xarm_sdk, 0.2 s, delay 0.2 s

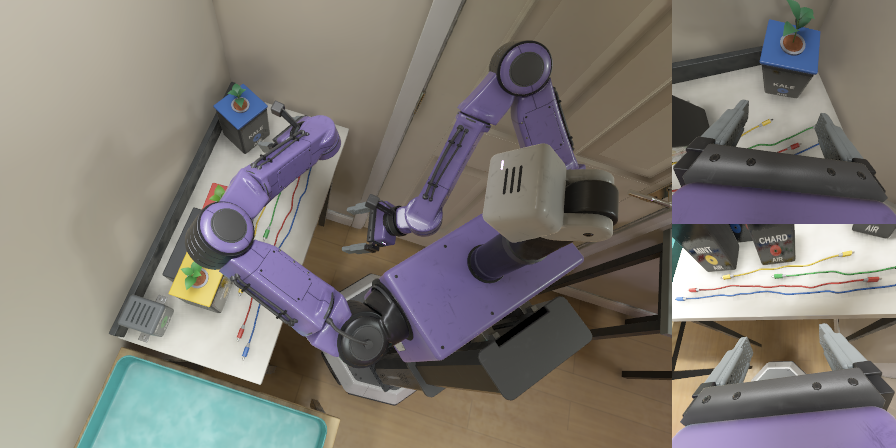R 286 88 989, 42 53 -74, 78 -63 -1, 94. L 586 126 1033, 65 16 -74, 25 -97 0, 94. Base. Camera 70 362 1967, 24 -24 -94, -52 -85 8
right.set_servo_cartesian([286.3, 88.2, 988.6, -179.6, -42.2, 50.9])
right.set_gripper_position(850)
left.set_servo_cartesian([585.5, 125.8, 1033.1, 179.8, -41.9, 14.4])
left.set_gripper_position(850)
base.move(0.0, 0.0, 0.0)

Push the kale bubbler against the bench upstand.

right.set_servo_cartesian([286.2, 88.1, 988.9, -179.6, -42.2, 50.9])
left.set_servo_cartesian([608.2, 131.5, 987.0, 179.8, -41.9, 14.7])
left.set_gripper_position(671)
